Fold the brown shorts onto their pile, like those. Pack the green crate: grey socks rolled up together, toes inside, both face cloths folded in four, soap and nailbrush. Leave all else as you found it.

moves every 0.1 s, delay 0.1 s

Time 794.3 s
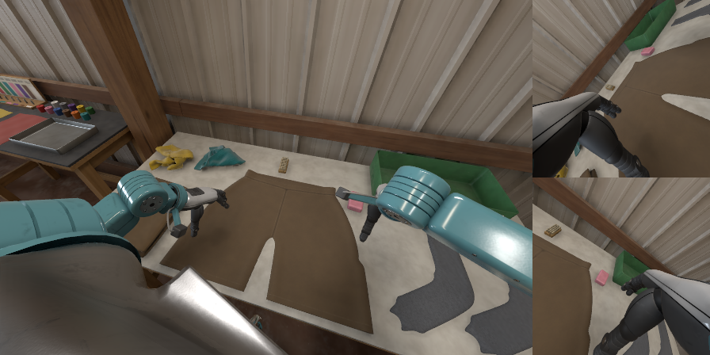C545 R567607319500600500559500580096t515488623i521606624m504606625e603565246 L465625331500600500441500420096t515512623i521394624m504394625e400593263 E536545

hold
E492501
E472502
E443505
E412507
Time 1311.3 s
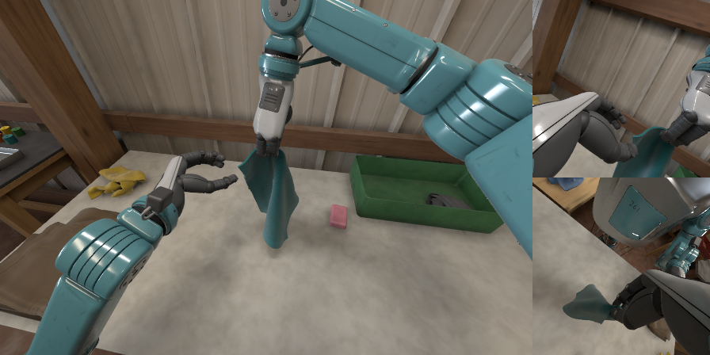C542 R508561340504590543462541417000t517542623i522557625m505555624e569529308 L483567328577531556554514417039t515480624i521426625m504426625e419609250 E495542

hold
hold
hold
hold
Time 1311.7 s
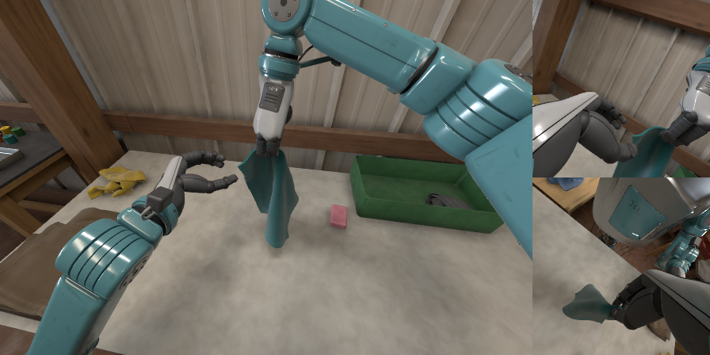C542 R508561340504590543462541417000t517542623i522557625m505555624e569529308 L483566328577531556554514417039t515480624i521426625m504426625e419609250 E495542

hold
hold
hold
hold
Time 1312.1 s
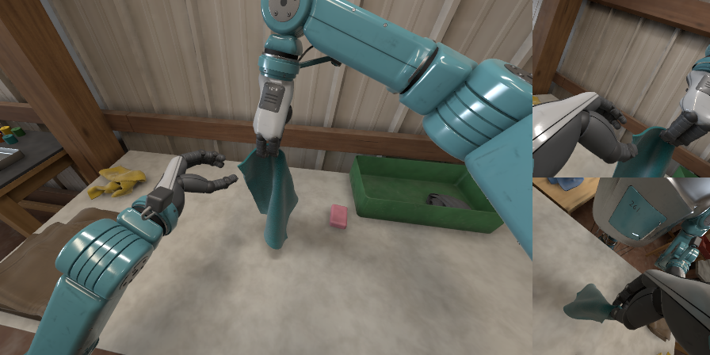C542 R508561340504590543462541417000t517542623i522557625m505555624e569529308 L483566328577531556554514417039t515480624i521426625m504426625e419609250 E495542

hold
hold
hold
hold
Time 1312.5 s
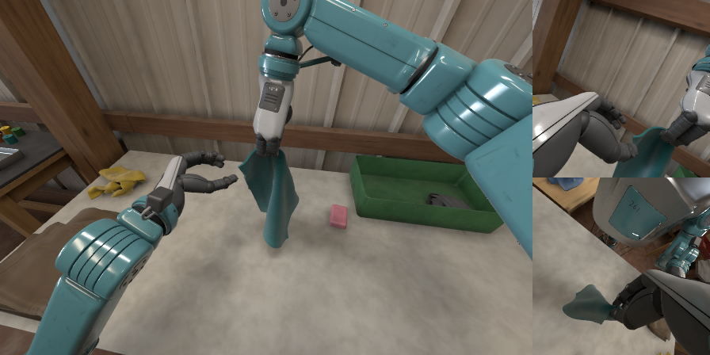C542 R508561340504590543462541417000t517542623i522557625m505555624e569529308 L483566328577531556554514417039t515480624i521426625m504426625e419609250 E495542

hold
hold
hold
hold
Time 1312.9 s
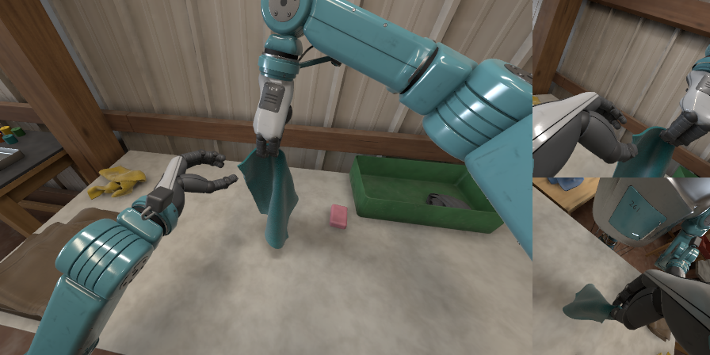C542 R508561340504590543462541417000t517542623i522557625m505555624e569529308 L483566328577531556554514417039t515480624i521426625m504426625e419609250 E495542

hold
hold
hold
hold
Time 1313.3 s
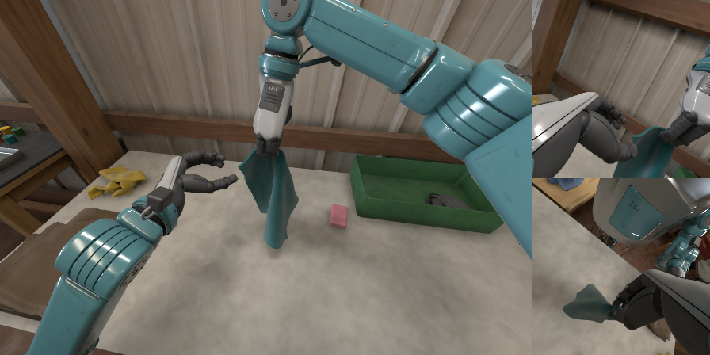C542 R508561340504590543462541417000t517542623i522557625m505555624e569529308 L483566328577531556554514417039t515480624i521426625m504426625e419609250 E495542

hold
hold
hold
hold
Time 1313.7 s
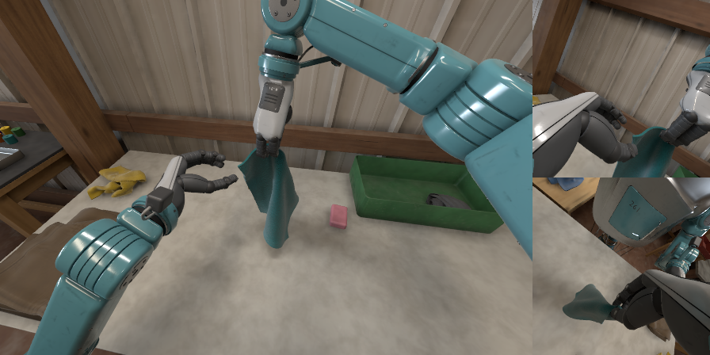C542 R508561340504590543462541417000t517542623i522557625m505555624e569529308 L483566328577531556554514417039t515480624i521426625m504426625e419609250 E495542

hold
hold
hold
hold
L502501501i500501500m500501500
